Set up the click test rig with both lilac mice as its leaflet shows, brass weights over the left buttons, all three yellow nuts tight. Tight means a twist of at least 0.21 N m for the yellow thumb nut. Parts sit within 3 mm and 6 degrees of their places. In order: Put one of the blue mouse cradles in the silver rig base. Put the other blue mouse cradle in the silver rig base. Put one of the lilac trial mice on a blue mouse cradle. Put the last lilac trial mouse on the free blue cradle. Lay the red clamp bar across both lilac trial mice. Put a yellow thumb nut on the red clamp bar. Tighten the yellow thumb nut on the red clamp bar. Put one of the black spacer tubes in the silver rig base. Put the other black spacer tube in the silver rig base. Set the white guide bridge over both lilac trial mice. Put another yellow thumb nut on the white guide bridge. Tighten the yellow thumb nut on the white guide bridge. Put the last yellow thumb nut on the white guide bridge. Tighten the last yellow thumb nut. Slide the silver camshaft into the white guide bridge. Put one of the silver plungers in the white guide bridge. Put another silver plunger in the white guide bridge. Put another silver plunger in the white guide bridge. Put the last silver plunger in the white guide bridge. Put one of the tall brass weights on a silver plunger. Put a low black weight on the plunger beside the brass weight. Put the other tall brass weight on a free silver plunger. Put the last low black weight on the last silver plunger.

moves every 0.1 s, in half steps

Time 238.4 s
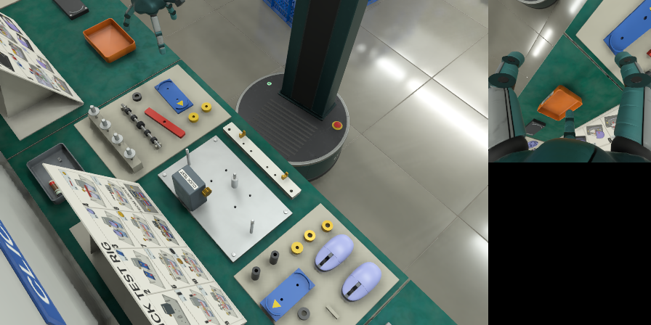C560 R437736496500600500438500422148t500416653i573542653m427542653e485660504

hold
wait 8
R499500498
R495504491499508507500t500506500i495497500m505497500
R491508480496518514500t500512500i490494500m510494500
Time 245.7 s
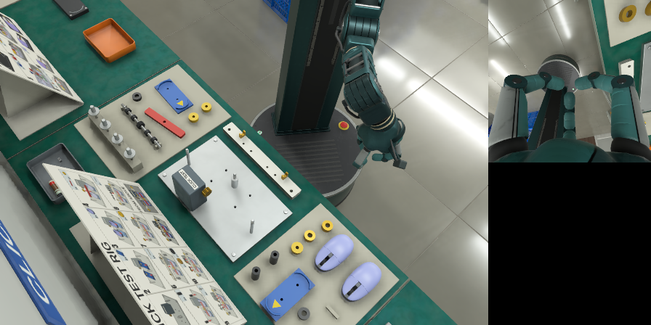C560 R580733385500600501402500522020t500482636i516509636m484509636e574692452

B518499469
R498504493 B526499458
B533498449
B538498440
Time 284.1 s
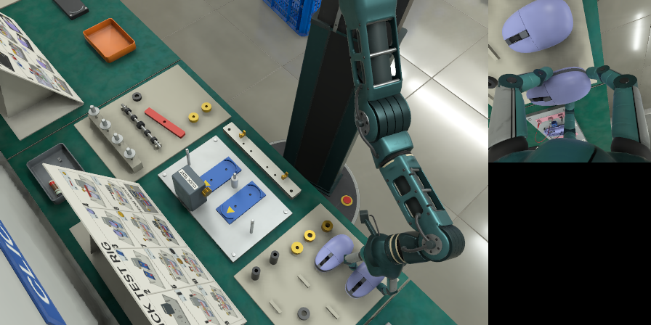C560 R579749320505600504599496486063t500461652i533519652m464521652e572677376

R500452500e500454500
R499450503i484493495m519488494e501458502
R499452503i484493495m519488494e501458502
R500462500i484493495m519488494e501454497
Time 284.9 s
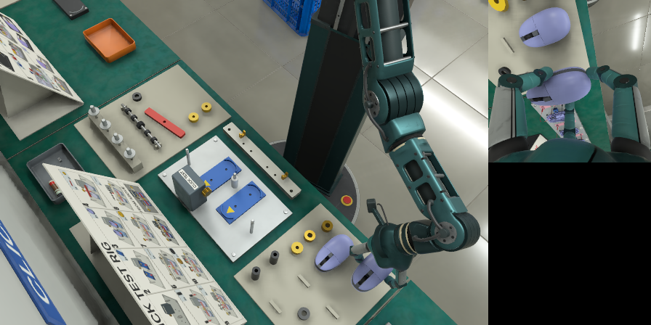C560 R579736320505600504599496486063t500461652i533519652m464521652e572663376

Ri484493496m519487494
Ri484493495m519487493
R496490502498500501500i484493495m519487493
R490474507494500501500i484493496m519487494
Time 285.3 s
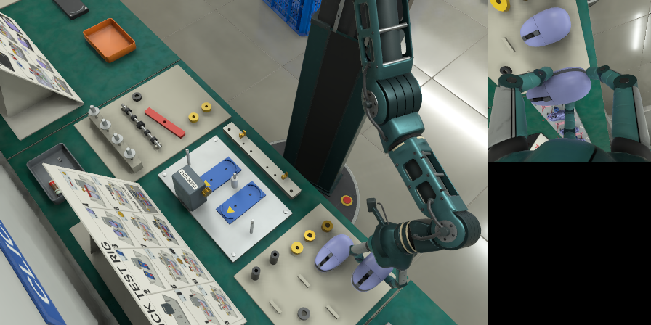C560 R579734320505600503599496486063t500461652i533519652m464521652e572663376

R474468520488500499500i484493495m519487493
R451472537486500497500i484493495m519487493
R432482554486500497500i483493495m519487493
R418492562489502500500i483493495m519487493
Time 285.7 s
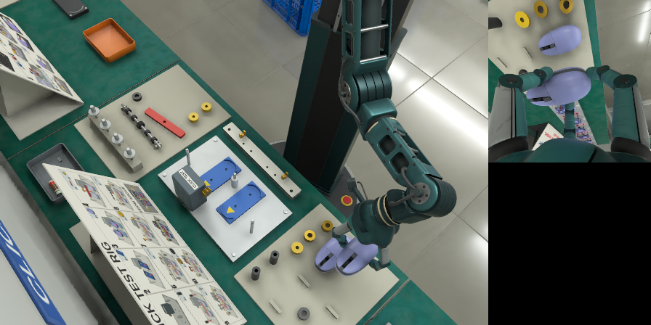C560 R567729329506600493599493486063t500461652i533519652m464521652e564675391

R412502564497502503500i483493495m519486493
R412510563506500504500i483493495m520486493
R413516560511500504500i483493495m520486493
R413516560510500502500i483493495m520486493
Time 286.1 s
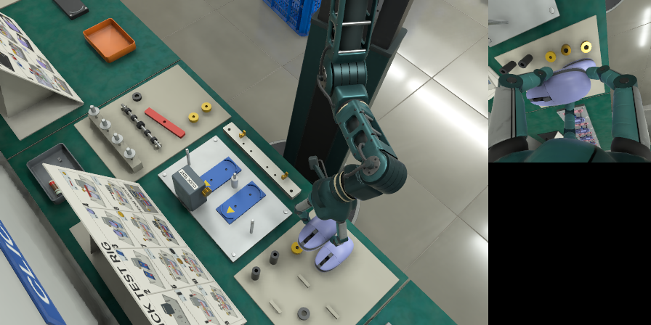C560 R548731342504600497599495485063t500461652i533519652m464521652e556681406

R413516562510500502500i483493495m520486493
R414516564507500501500i483494495m519486493
R413516562505502502500i483494495m519486493
R413516562i483494495m520486493
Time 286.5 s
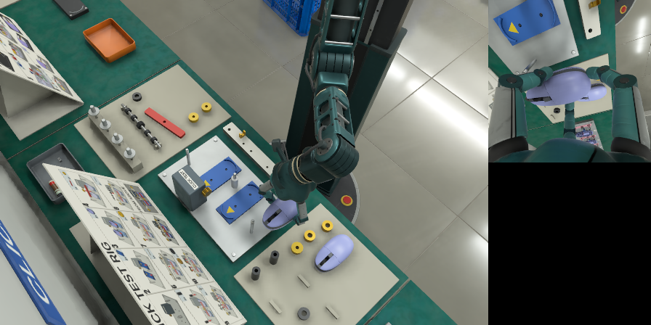C560 R529735356504600501599496485063t500461652i533519652m464521652e552684417

R413518562501500502500i483494495m520486493
R415522561i483494495m520486493
R422534556i483494495m520486493
R434552548i483494495m520486493
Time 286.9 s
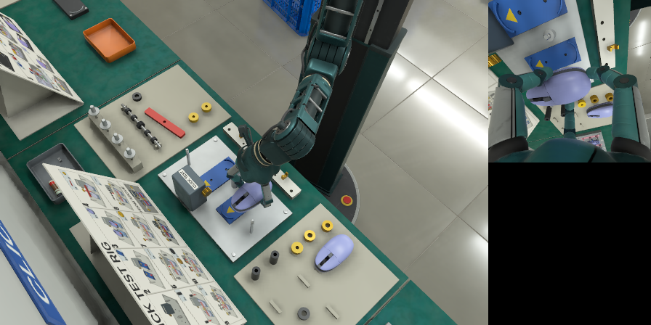C560 R511741369505600502599496485063t500461652i533519652m464521652e551684426

R453562533i483494495m520486493
R480564515i483494495m520486493
R496552502i483494495m520486493
R501532497i483494495m519486493
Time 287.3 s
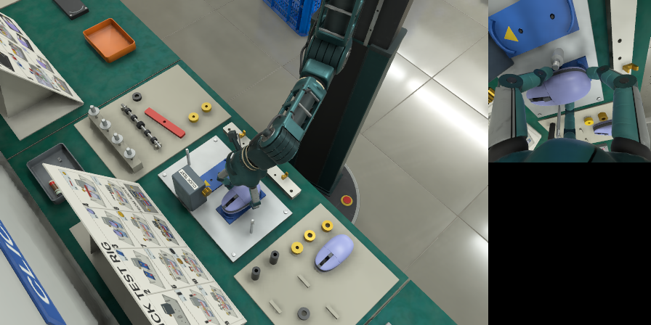C560 R507753373504600502599496485063t500461652i533519652m464521652e552685427

R501516497i483494495m519486493
Ri483494495m520486493
Ri483495495m520486493
Ri483495495m520486493
Ri483495495m519486493
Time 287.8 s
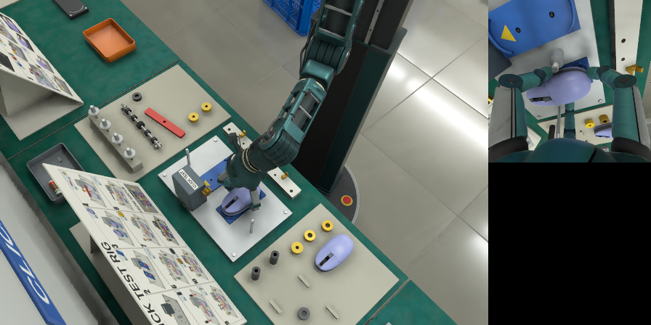C560 R507755372504600502599497485063t500461652i533519652m464521652e551684427

Rt499514496i483495495m519486493
Rt499514496i483495495m520485493
Rt499514496i483495495m520485493
Rt499514496i483495495m520485493
Rt499514496i483495495m519486493
Rt499514496i483495495m519486493
Rt499514496i484495495m520485493
R500502500502500499500t499514496i484495495m520485493
Rt499514496i484495495m520485493
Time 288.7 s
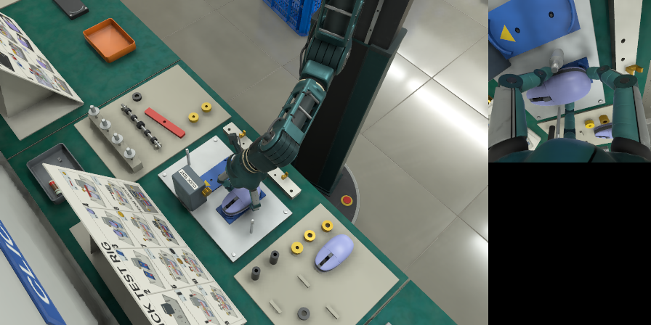C560 R507755372504600502599496485063t500461652i533519652m464521652e551684426

R500504500t499514496i484495496m519485493
R500504500t499514496i484495496m519485493
R500506500t499514496i484496496m520485493
R500506500t499514496i484496496m520485493
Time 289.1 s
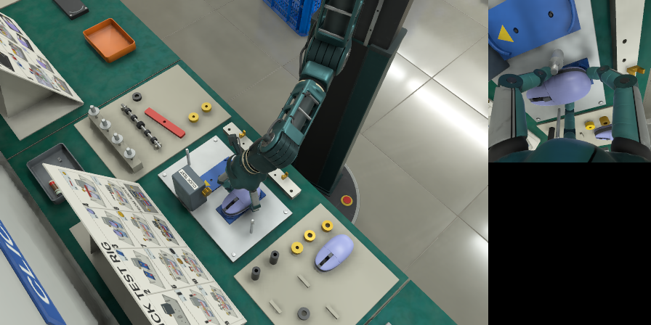C560 R507756372504600503599496485063t500461652i533519652m464521652e551684426

R500506500t499514496i484496496m519485493
R500506500t499514496i484496496m519485493
R500506500t499514496i484496496m519485493
Rt499514496i484496496m519485493
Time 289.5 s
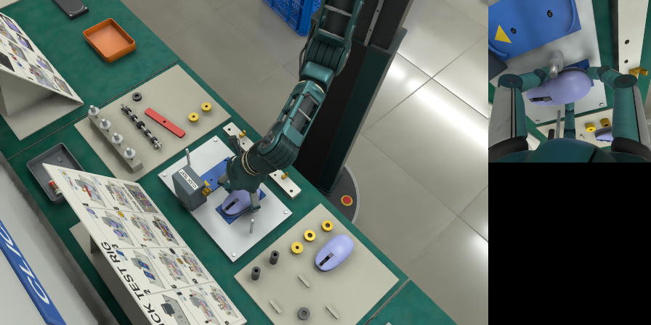C560 R507758372504600503599496485063t500461652i533519652m464521652e551684426

Rt499514496i484496496m519485493
Rt499514496i484496496m519485493
Rt499514496i484496496m519485493
Rt499514496i484496496m519485493
Rt500507498i492498498m510492497
Rt500499500i499500500m501500500
Ri501500500m499500500
Rt500499500i501501500m499501500
Rt500499500i502501500m499501500
Rt500498500i502501500m498501500
Rt500494500i505503500m496503500
hold
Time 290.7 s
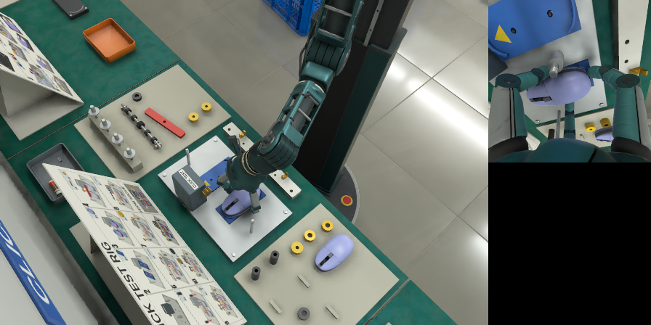C560 R507758372504600502599496485072t500456652i537521652m460523652e551684426

Ri504502500m499501500
hold
hold
hold
R500490500i501501501
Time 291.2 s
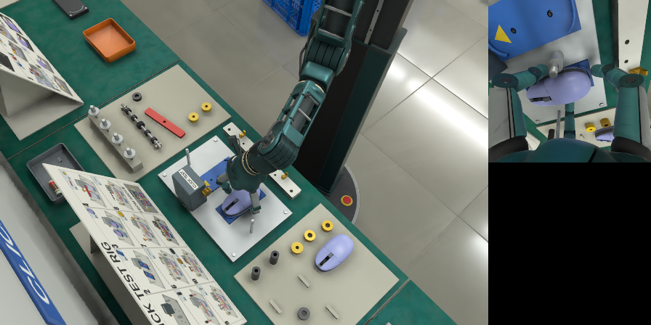C560 R507758372504600502599496485078t500453652i540523652m458524652e551684426

R500474500
R505456498
R516442491
R538448477502502499500
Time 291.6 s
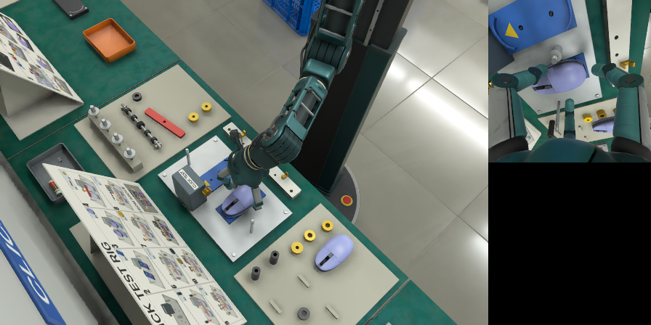C560 R508749372504600502599497485079t500453652i542524653m458524652e552685427

R567472460502506499500
R584494448502508499500
R589504444502508499500
R591508443502510499500
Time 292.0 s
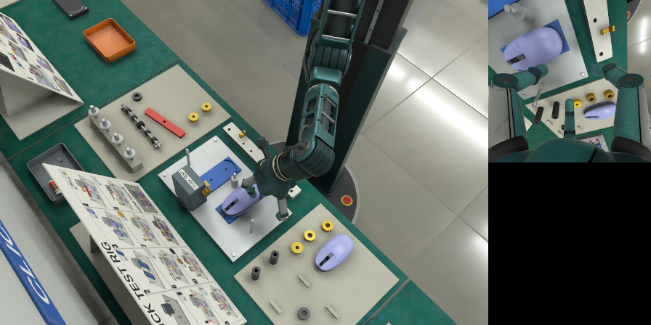C560 R525745362503600503598497480079t500452652i542524653m458524652e551684421

R590510446501510497500
R590508446501510497500
R589508444501510497500
R589508444501508497500
